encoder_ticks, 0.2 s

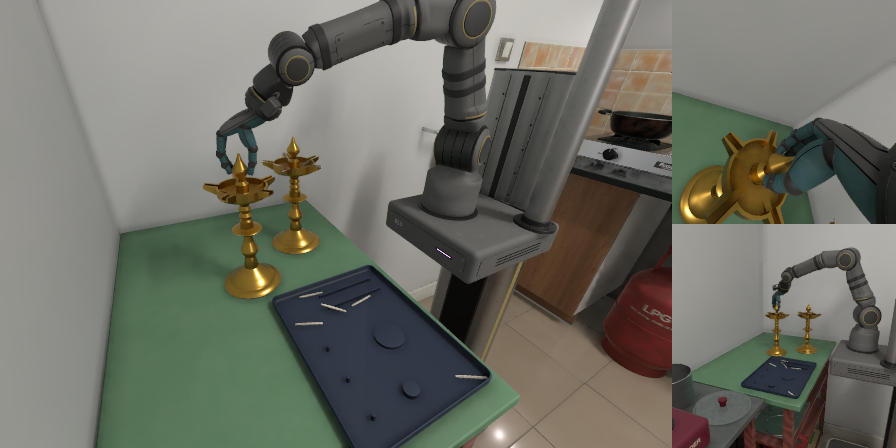R joints -21 17 -31 96 -16 38 42, 551 -98 275, 0 0 -100, 78 -63 0, 26, tips 12 18 105, 18 57 106, 4 56 106. Torso joints 575. Base. Camera 664 483 467, -44 -76 -48, -88 48 4
1815,2239,1693,3140,1869,2483,2521,26,12,18,105,18,57,106,4,56,106,575,0,0,2048

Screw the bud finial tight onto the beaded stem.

1808,2241,1689,3139,1863,2488,2537,10,13,30,102,18,53,104,4,53,104,575,0,0,2048
